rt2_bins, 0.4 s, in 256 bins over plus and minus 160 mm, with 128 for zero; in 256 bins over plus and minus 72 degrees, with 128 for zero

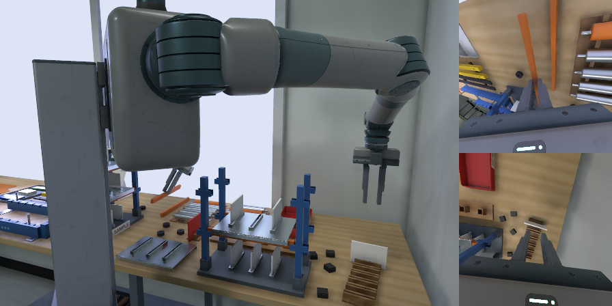R 725 -15 1028, 0 1 -100, 72 -70 -1, 29. L 232 788 901, -51 2 -86, 65 -64 -40, 12. Base. Camera -71 -712 1342, 39 91 -17, 92 -40 0

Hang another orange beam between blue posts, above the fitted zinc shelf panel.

0 128 128 128 128 128 128 196 147 43 181 128 128 128 255 128 128 128
